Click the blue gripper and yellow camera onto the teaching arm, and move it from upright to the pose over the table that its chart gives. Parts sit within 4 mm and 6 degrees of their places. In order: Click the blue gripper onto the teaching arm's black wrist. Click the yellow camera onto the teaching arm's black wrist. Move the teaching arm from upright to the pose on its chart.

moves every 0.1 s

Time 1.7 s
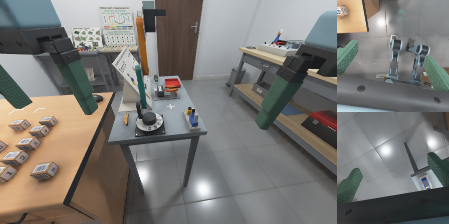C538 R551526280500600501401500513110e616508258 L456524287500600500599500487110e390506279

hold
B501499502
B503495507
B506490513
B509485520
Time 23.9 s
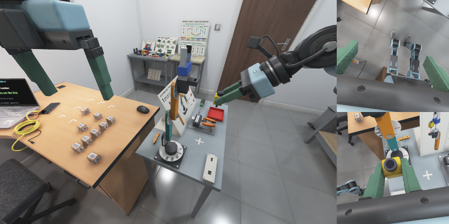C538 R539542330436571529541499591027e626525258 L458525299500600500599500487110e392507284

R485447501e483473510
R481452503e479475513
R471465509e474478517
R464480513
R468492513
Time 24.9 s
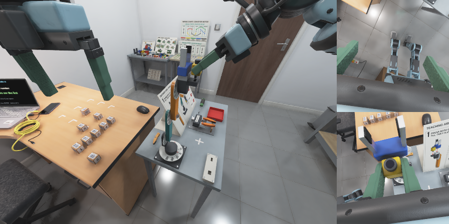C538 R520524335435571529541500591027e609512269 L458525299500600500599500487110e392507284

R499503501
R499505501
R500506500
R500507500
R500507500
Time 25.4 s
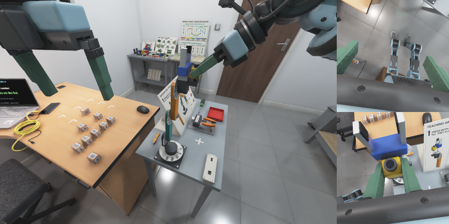C538 R520526335435571529541500591027e609513270 L458525299500600500599500487110e392507284

R500507500
R500508500
R500507500
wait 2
R500502500
R500500500
hold
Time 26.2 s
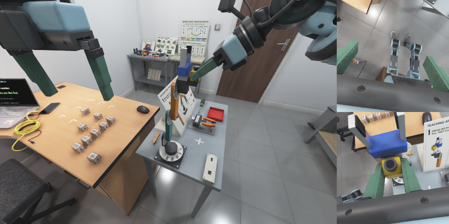C538 R520528335435571529541499591027e610514269 L458525299500600500599500487110e392507285

hold
R500499500500500500521
hold
hold
hold
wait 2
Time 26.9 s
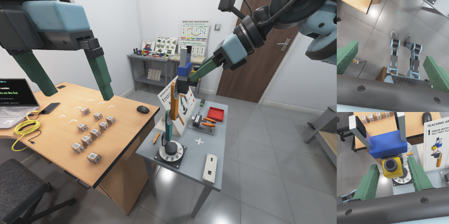C538 R520528335435571529541499591048e610514269 L458525299500600500599500487110e392507284

hold
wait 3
R498502501501500504506
R495504502503500508500
R494506503505500512500
R493506503507500514500
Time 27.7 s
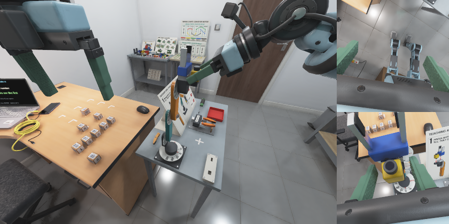C538 R518530336427560533541500591054e613519269 L458525299500600500599500487110e392507284

R493506503507500515500
R492506503506500516500e512523496
R493506503506500516500
R493506503507500516500
R493506503507500515500
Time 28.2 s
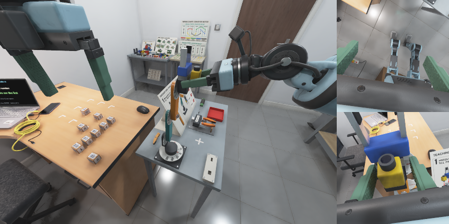C538 R514533338413531539541500591054e619533267 L458525299500600500599500487110e392507284

R494505502507500515500
R494505502507500516500
R494506502506500515500
R495505503505500513500
R496503502504500510500
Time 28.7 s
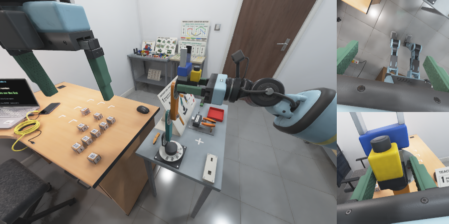C538 R511536340409503541541500591054e618551267 L458525299500600500599500487110e392507284

R498502501503500505500
hold
hold
R500500500500500500460
R500500500500500500460
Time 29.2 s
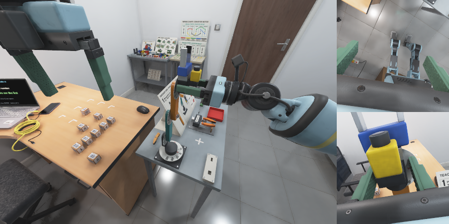C538 R511536340409500541541500591045e618556267 L458525299500600500599500487110e392507284

R500500500500500500460
R500500500500500500462
hold
hold
R501500502497500502500
R502500505493500503500
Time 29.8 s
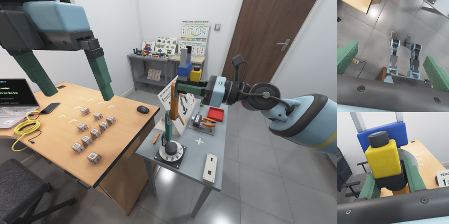C538 R511536340409500540540502591036e618556268 L458525299500600500599500487110e392507285

R504501510488500505500
R506501514484500507500
R507502516482501508500
R507503517482501508500
R507504517482502508500
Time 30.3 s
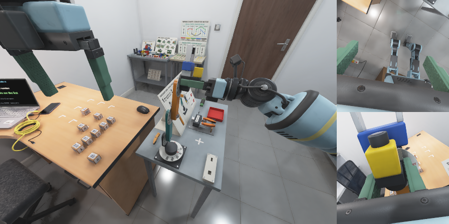C538 R514537347408500539537534587036e615557269 L458525299500600500599500487110e392507285

R507505516482502508500
R507506516482502508500
R507507516482502508500
R508508516482502508500
R508509515482503508500
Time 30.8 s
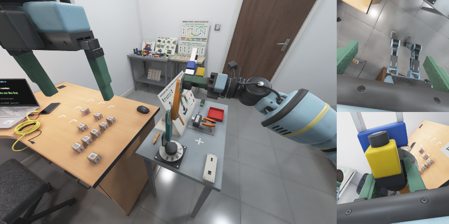C538 R517539354408500540531563571036e613558271 L458525299500600500599500487110e392507285

R508510515482503508500
R509510515483503508500
R510511515483504508500
R510511514483504508500
R511511514483504508500
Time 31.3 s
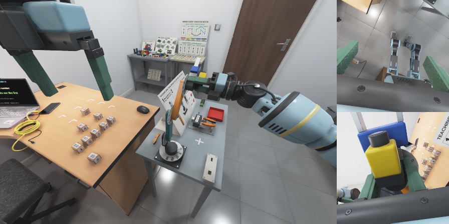C538 R521545362410499544520588542036e611559272 L458525299500600500599500487110e392507285

R512511513483505508500
R513512513483506508500
R514511514484506508500
R515511514484506509500
R515512512484506509500
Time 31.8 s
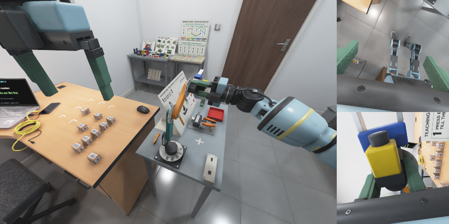C538 R527553367414500550506599511036e611560272 L458525299500600500599500487110e392507285

R515514511484506509500
R515515509484505510500
R515515508484505510500
R514515507484505510500
R514516506484505511500
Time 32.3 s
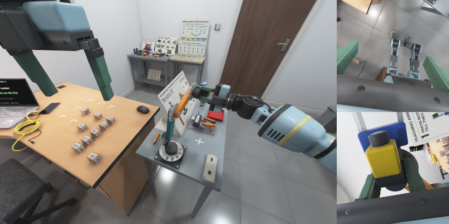C538 R533561371418500557487597482036e612562270 L458525299500600500599500487110e392507285

R515516505485506511500
R515516504485506511500
R513517502485505512500
R511519500486504512500
R511519500486504512500
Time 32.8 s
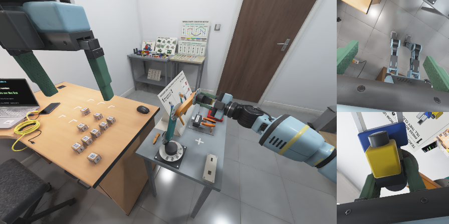C538 R539571373424500565464583458036e614566267 L458525299500600500599500487110e392507285

R511518499486505512500
R511518498486505512500
R510518497487505513500
R509518497487505513500
R508517496487505513500
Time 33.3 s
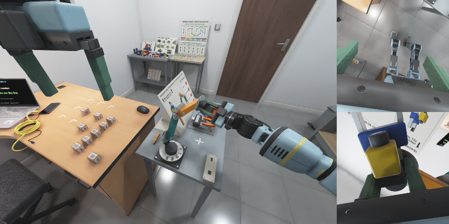C538 R543581371430500572442560444036e616573263 L458525299500600500599500487110e392507285

R507517495487505514500
R507518495487504514500
R506518494487504514500
R504517494488504514500
R503516493489504513500
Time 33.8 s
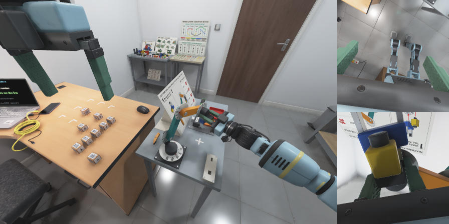C538 R546589369436500577427531439036e616580258 L458525299500600500599500487110e392507285

R502512495491503510500
R501508497494502507500
R501504498497501504500
hold
hold
